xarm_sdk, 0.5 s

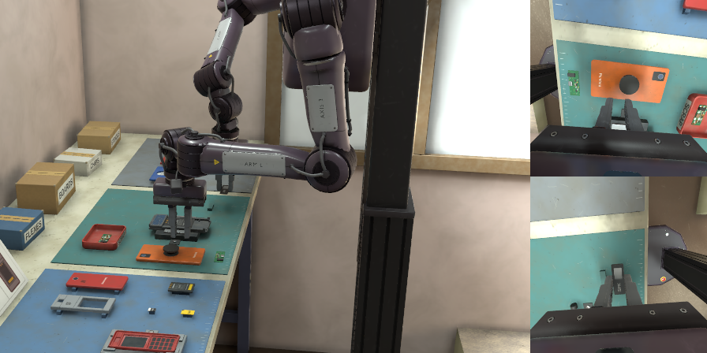R 289 -150 60, 0 0 -100, -100 -1 0, 19. L 348 119 49, 0 0 -100, 100 4 0, 19. Base. Camera 18 1641 775, 9 -93 -36, -99 -10 3
right.set_servo_cartesian([289.2, -150.2, 60.3, 179.9, 0.0, -89.2])
right.set_gripper_position(145)
left.set_servo_cartesian([348.5, 119.1, 49.4, 179.9, 0.0, 92.0])
left.set_gripper_position(149)
base.move(0.0, 0.0, 0.0)

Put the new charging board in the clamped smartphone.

right.set_servo_cartesian([289.0, -149.8, 60.5, 179.9, 0.0, -89.2])
right.set_gripper_position(0)
left.set_servo_cartesian([254.3, 132.4, 38.3, 179.8, -0.1, 92.4])
base.move(-0.2, 0.1, 0.0)
